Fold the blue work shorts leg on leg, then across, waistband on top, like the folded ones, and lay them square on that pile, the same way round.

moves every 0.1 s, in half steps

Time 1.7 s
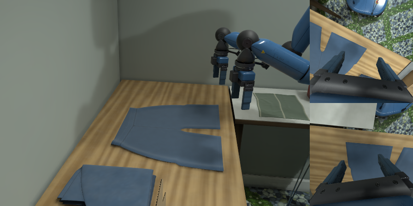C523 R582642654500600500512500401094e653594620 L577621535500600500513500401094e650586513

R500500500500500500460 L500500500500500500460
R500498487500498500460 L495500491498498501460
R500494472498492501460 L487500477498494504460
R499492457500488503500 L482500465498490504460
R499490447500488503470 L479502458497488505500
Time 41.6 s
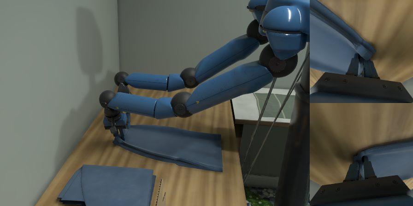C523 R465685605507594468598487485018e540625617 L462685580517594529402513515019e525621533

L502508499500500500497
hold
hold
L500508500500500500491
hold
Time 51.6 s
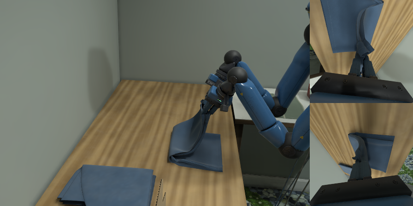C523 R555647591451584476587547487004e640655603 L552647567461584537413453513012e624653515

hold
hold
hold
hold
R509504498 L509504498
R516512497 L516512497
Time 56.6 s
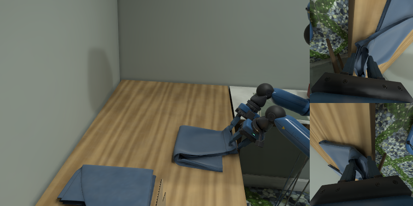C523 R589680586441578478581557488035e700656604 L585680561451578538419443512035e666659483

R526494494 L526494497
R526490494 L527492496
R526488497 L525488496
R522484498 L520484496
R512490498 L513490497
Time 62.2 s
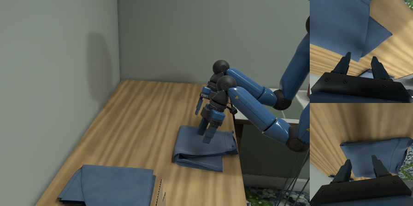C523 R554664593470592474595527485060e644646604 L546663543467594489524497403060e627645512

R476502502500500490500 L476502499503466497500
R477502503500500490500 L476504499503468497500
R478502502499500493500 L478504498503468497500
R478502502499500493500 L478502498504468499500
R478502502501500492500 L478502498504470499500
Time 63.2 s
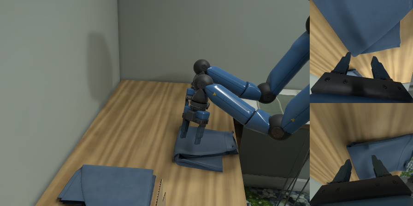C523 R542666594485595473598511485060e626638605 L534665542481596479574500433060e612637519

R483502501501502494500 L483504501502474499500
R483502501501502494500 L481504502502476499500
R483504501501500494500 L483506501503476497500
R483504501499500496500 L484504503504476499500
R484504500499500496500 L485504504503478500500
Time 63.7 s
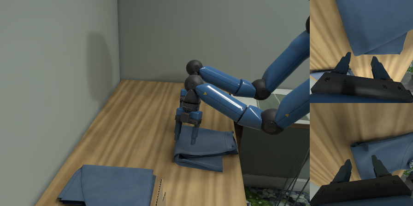C523 R537667595490596473599506485060e620634606 L529667543488597478588500453060e605632521

R486502499501500494500 L487504503502480499500
R487502500501500494500 L487504503502480499500
R487502500499500496500 L487504503502482499500
R487502500499500496500 L488504502502484499500
R490502500499500496500 L491502502503486500500
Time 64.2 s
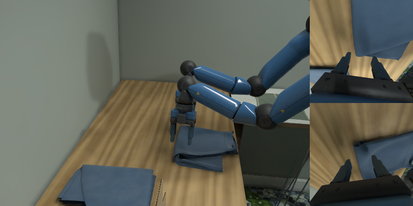C523 R533668594495596473599501485060e614630606 L525668544493597478595500469060e600628522

L494500502503492500500
hold
R500498500 L502500499500500500500
L502500499
R500500500500500500506 L500500500500500500506
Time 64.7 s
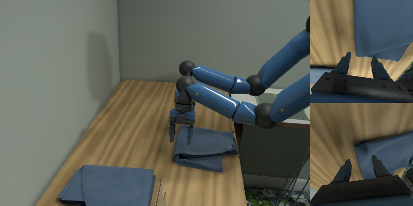C523 R533668594496596473599500485060e613629606 L525668544494597478596500471060e599627522

R499504498 L497504500500498500500
R499510496 L497508500499496498500
R499512496500502497500 L497512500499496496500
R499514496 L497514500500496497500
R496516495499500496500 L496516498500496497500
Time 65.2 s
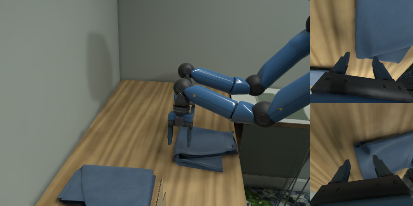C523 R532671594497596473599498484066e613629606 L524672544497597478597498475066e598626523

R498518494499500496500 L496518498499496496500
R496518495500502497500 L496518501497494497500
R497520497500502497500 L498520501497494497500
R500520497499500496500 L498520501500494497500
R500520497499500496500 L499520498500496497500
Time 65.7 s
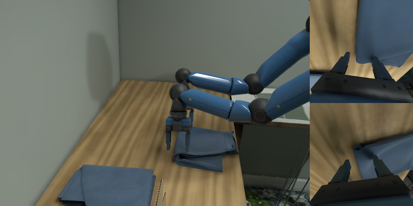C523 R532677593501596472598494483066e611627605 L523677544501597476598494480066e595623524

R500520500 L500520500500498497500
R500520500500502497500 L500520500500498497500
R500520500 L500520500500498497500
R500518500499500498500 L500520500500498497500
R501518502499500498500 L500518500
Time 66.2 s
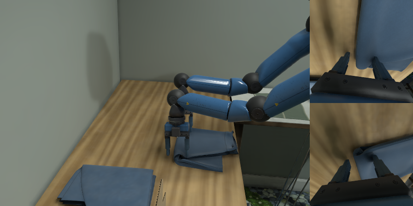C523 R532683593503596471598491483066e610626605 L523683543505597476598491482066e593621524

R500516500500500497500 L500516500499498498500
R500512500500500497500 L502512499
R500512500 L502510499499500498500
L500508500
hold
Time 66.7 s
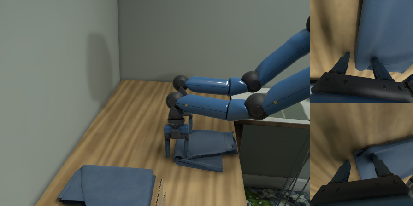C523 R532685593505596471598490483066e608625606 L523685543506597475598489482066e591619525

hold
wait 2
R504504499500500500491 L504506499500500500491
R507504499 L507506499
R509504498 L510506500
R509502498 L512504498
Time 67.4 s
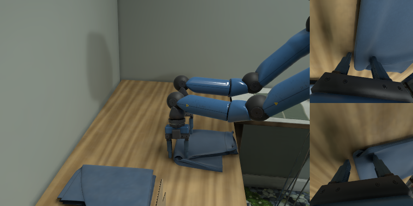C523 R533685592505596472598490483063e610626605 L524685543506597475598489482057e592620525

L506504498501500502495
R502504499500500500495
L500506500500500500500
R500504500498500501497
hold
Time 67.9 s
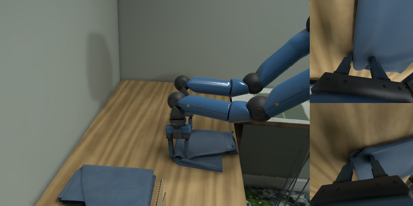C523 R534685592505596471598490483050e610627605 L524685543506597476598489482053e593621524

L502506499500500500497
L502506499500500500496
hold
L498506501500500500503
R498504501500502500505
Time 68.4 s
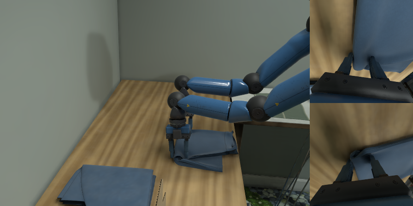C523 R534685592505596471598490483050e610627605 L525685543507597476598488482049e593621524

hold
L499506498500500503500
hold
R500504500501500502505
R500504500501500502497
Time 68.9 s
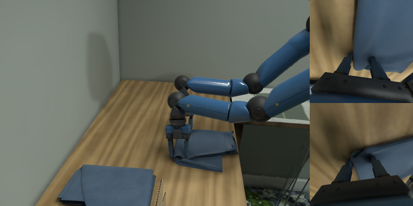C523 R533685592505596471598490482055e610627605 L524685543506597476598489482052e593621524

hold
R502504499500500500491 L502506499500500500491
R504504499 L503506500
R504504499500500500492 L506504498
R507504499 L509504498
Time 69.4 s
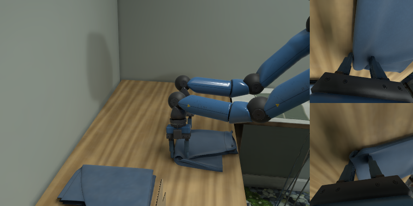C523 R534685592505596471598490482039e611627605 L525685543506597476598489482044e593622524

R507502499 L509504498
L504506499500500500496
hold
hold
R500504500500500500504
hold
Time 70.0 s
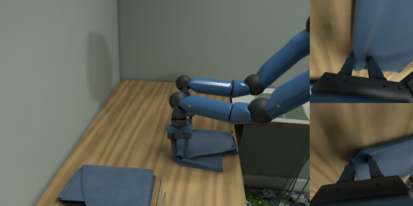C523 R535685592505596471598490482039e612628605 L526685543507597476598489482040e594623524

hold
R502504499500498500497
hold
hold
R503502500500500500491 L504506499500500500491
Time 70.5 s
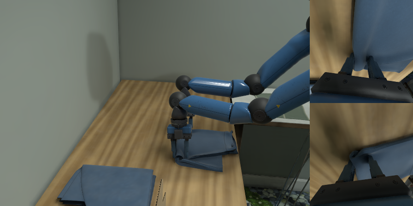C523 R535685592505596471598490483036e612628605 L526685543507597476598489482040e594623524

R506502501 L507504499
R507504499500500500494 L507504499
R507504499 L507506499500500500493
L506506498
R504504499
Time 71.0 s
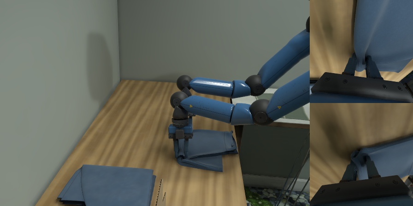C523 R536685592504596471598490483030e613629605 L527685543506597476598489482030e596624523

hold
hold
R503504500
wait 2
R506504501502500499491 L506506498500500500492
R507504499 L509506498
R509504498 L509506498499500498491
R509504498 L509504498
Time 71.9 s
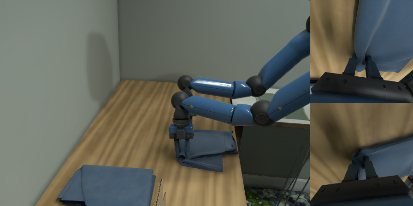C523 R537685592505596472598490482023e614630605 L528685543506597476598490482029e597625523

R507504499500500500492 L510504497
R507504499 L510506497500500500492
R507506499499500498492 L506506498
L503508497499500498492
hold
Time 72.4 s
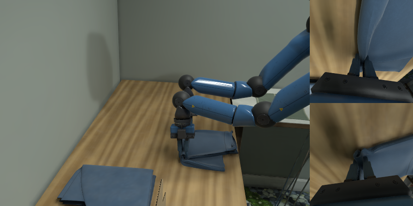C523 R538684591504596471598490482016e615631605 L529684543506597476598490483014e598626523

hold
R503506500502500499493 L503506497
R503496500e503492500 L503498497499500498494e504494499
R503482500e503476500 L503482497e503478500
R501464502e503464500 L502466499e503466500
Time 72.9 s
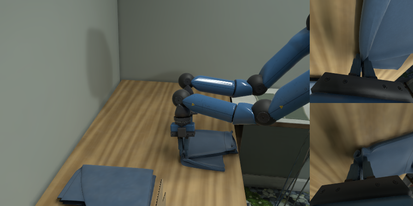C523 R538682591505596471598490482014e615629605 L529682542507597476598489483011e598624523

R501452502500500500494e501460502 L500452500500500500495e503462500
R503452500e501460502 L503452500e503462500
R502458499e500460500 L502458499e503462500
R500468500e500462500 L500468500e500462500
R498482501e500470500 L498482501498500501496e500470500
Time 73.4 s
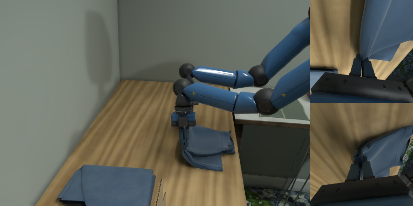C523 R538670592505596471598490482013e615618605 L529670543507597476598489483010e598613522

Re501486502 L500496500e503486500
R500500500
hold
hold
R503486500501500504500 L501486502501500504500
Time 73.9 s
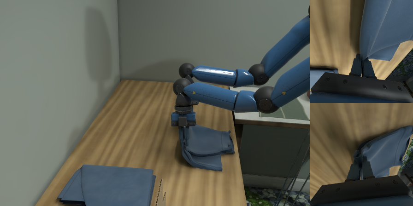C523 R538670592505596471598490482013e615616605 L529670543506597475598490483010e598611523

R503476500501500507500 L503474500502500509500
R506470501501502507500 L506468501503502510500
R506464501502502509500 L506466501503502510500
R503462500502500512500 L504462499502500512500
R500460500502500512500 L502458499501500514500
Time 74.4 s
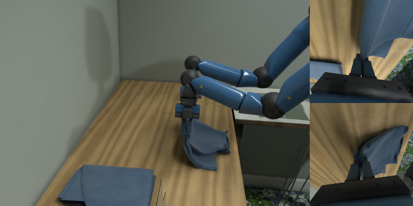C523 R539661592495596473598499482013e620619605 L530661543495597478598501482010e603616521

R500456500502500512500 L500456500503500516500
R502454499503500513500 L500454500503500516500
R499452498503500513500 L499454498503500516500
R499450498501500514500 L497450500503500516500
R499450498501500514500 L496450498503502516500
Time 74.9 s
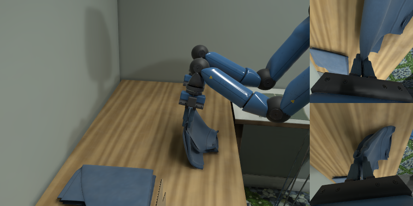C523 R539649592484595475598511482013e623621604 L530649543481596481597515482009e608619520

R497452497503502513500 L496450498503502516500
R495450494502502512500 L493450495503502516500
R495450494500504510500 L491452495503504513500
R492452491502504509500 L488454492502504512500
R490456490502504509500 L484454490502502512500
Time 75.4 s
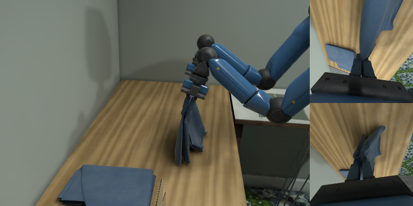C523 R537635590473593477595523479013e622621603 L527635541467593484593529480009e608620519

R488458489501504507500 L482456491502504512500
R490460488501502507500 L481460489502504512500
R490462488501502507500 L483462488500502510500
R491466489501504507500 L484466490500502510500
R490468490501502507500 L485470491500502510500
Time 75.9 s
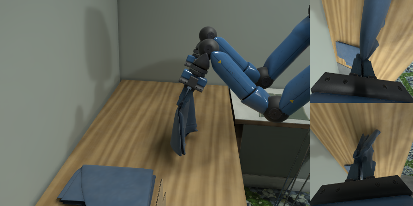C523 R534625586466592479593529476013e619619601 L522625538458590486589539477009e606619519

R491474492499502506500 L487476493501502507500
R496484495 L492484496
hold
hold
hold
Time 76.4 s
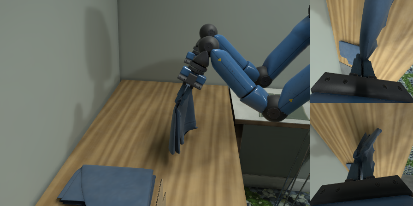C523 R533622586464591479592531475013e617618600 L520622538456589487589540477009e605618519

hold
hold
hold
hold
hold
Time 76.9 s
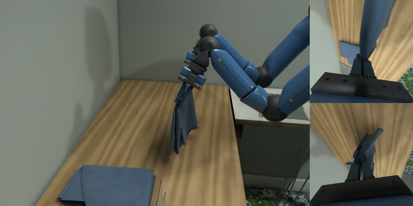C523 R533622586464591479592531475013e617618600 L520622538456589487589540477009e605618519

hold
hold
hold
hold
hold
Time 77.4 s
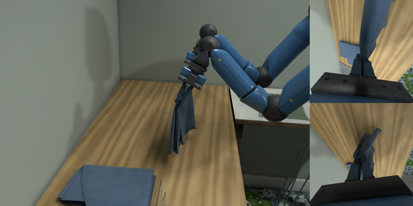C523 R533622586464591479592531475013e617618600 L520622538456589487589540477009e605618519

hold
hold
hold
hold
hold
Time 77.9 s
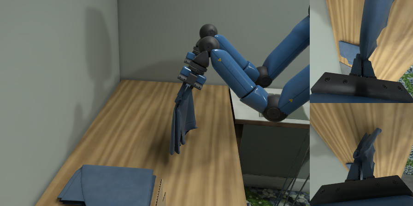C523 R533622586464591479592531475013e617618600 L520622538456589487589540477009e605618519

hold
hold
hold
hold
hold
